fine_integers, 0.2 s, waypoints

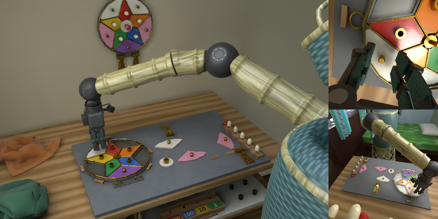R 867 240 849, -1 1 -100, -97 24 1, 40. Camera -221 667 1626, 72 -49 -49, -58 -81 -3
86714,23983,84892,19318,-24755,-179,4017

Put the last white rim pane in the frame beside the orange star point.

85251,20651,86465,19206,-24841,-182,3983
